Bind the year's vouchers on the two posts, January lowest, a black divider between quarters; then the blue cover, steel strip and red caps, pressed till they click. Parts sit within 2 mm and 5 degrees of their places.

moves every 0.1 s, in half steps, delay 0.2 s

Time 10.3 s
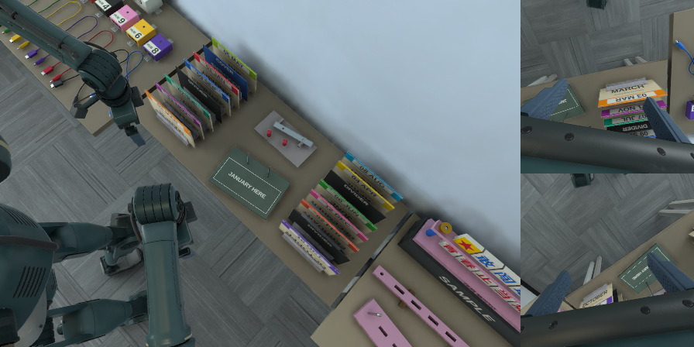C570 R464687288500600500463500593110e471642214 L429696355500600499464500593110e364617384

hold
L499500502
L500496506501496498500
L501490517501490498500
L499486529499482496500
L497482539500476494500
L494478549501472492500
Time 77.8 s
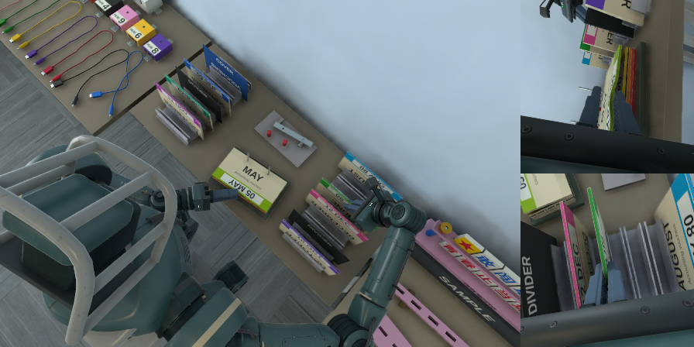C570 R571734313463587533569502573005e557702230 L493745323599510512491599492020e369738343

R497398501502500501500 L515462501485498518500e537500534
R487410506504498499500 L518456508479496525500e554500541
R475428513506498496500 L523458514476496528500
R448456523511498491500 L532458525475496530500
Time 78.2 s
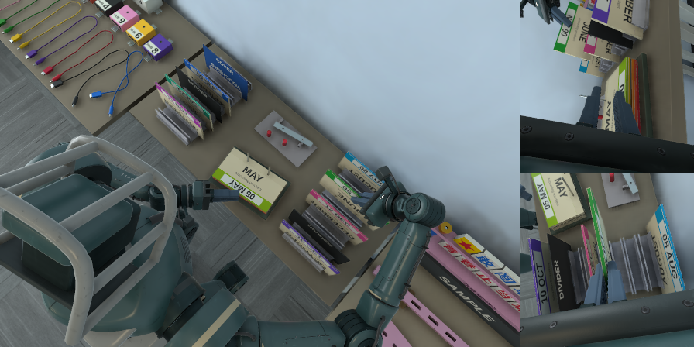C570 R571714314463587533569501573005e559694233 L494739321598517507484598487020e372737348

R425482528518498485500 L534456537475496530500
R411498531523498480500 L530454544475496530500
R404502533528498480500 L519454551475496530500e567450565
R402504535529496478500 L500456570475496530500
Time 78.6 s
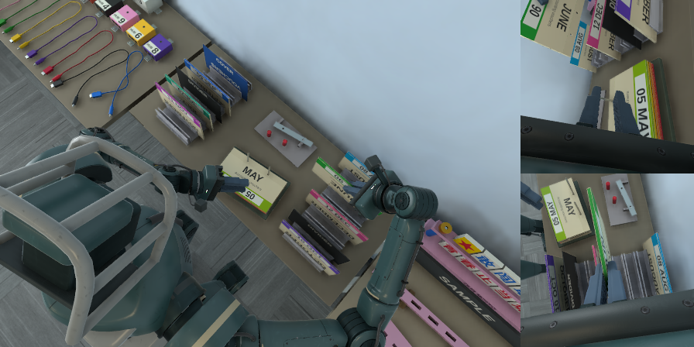C570 R560703318469586540567490573005e559693233 L501730327592539505464588469020e389735360

R404506535529496476500 L481462587475496530500
R403510537529496476500 L461474590476496528500
R405512538529496478500 L447488588476496528500
R405514538529496478500 L438496585473496529500
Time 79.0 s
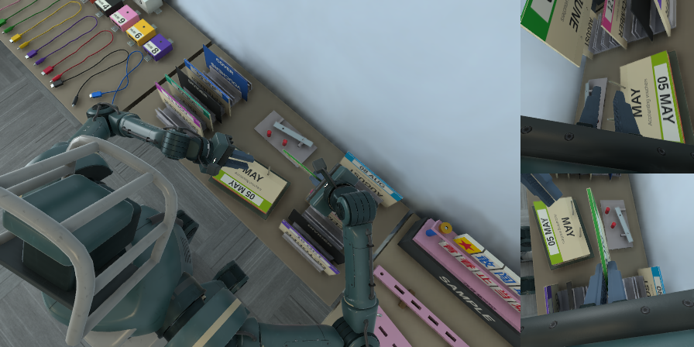C570 R540704325483580557562464570005e558699230 L501721342581558499448572454020e397722374

R407516538529496478500 L432498578473496529500e437442519
R406518540529496476500 L428496577475496530500
R411520540529496476500e474544552 L428496575475496530500
R424522531529496476500e466554539 L428496577475496530500
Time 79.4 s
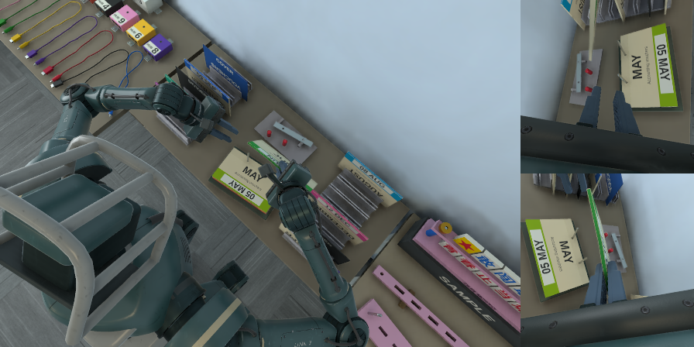C570 R519707333494568573552439560005e555706236 L488719360567573489437549440020e383709379

R442524523529498476500e452572518 L428496577476496528500
R465522509531498477500e456566485 L428494577476496528500
R482522498531498477500e467552455 L427494579478496528500e491468508
R493528489529496476500e462554432 L432496576482498523500
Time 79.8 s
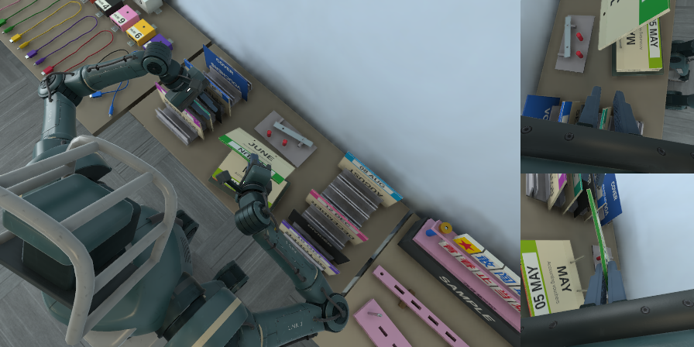C570 R502712340502551586538420546005e547718244 L472718377551583476431523432020e375700381

R496530486529496476500e455550421 L436496571488498517500
R498538482530498474500e457538414 L450496555492498510500
R496544480527498475500e449534413 L467496535
R495546477523498480500e439534418 L484498516
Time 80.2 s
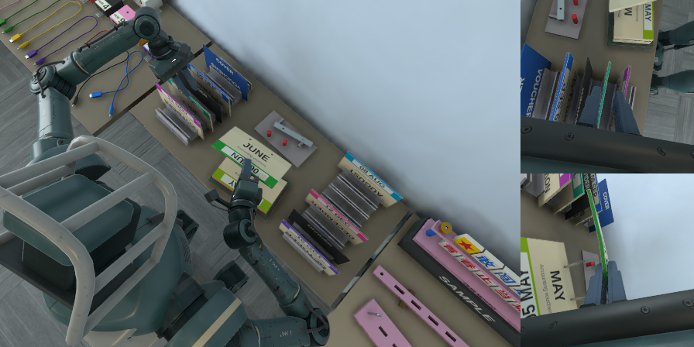C570 R499717339507529595522406527005e539730231 L457716394538586465430502429020e373695382

R495540477517498487500e439528429 L494500504
R494526479509500492500e454516449 L500500500
R496510482e471508467
R499502489e487502483
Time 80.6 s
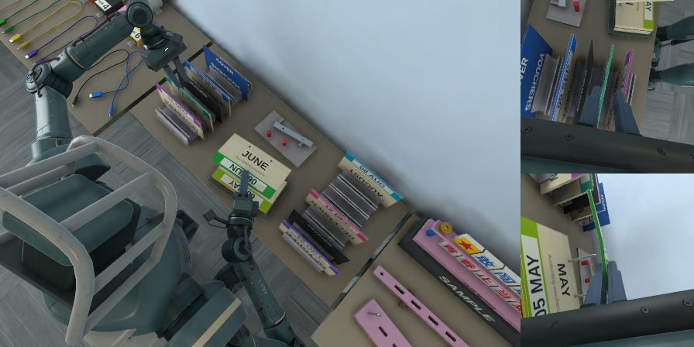C570 R498727334508512599508401511005e527737214 L453716399536586464430500428020e372693381

Re496502494
R500498500
hold
hold
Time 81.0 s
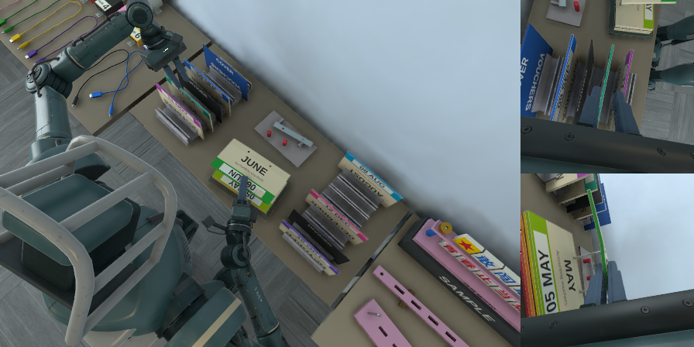C570 R497728331508510599507401510005e523738209 L453716398536586465430500428020e372693381

hold
R500506500501498498500
R500514500
R500520500
R500524500
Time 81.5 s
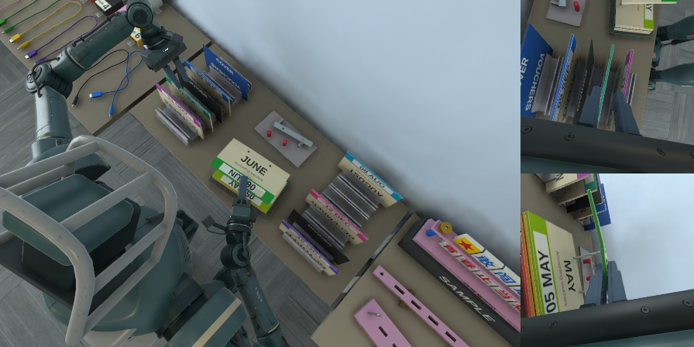C570 R497729331508510599507401510005e523738209 L453716398536586465430500428020e372693381

R498526499
R500524500
R500520500e474510489
R500516500e474510489
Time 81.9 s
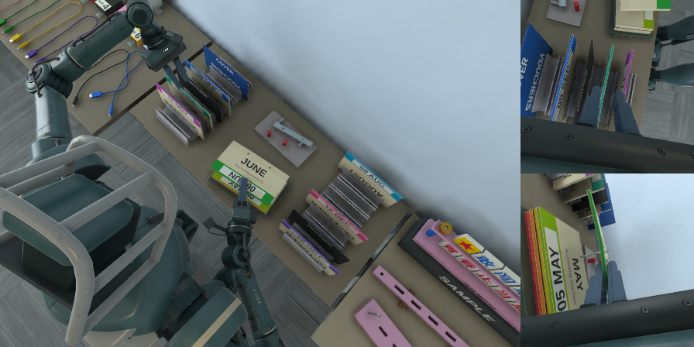C570 R497734331508510599506401510005e520739207 L453716398536586465430500428020e372693381

hold
hold
hold
R500506500
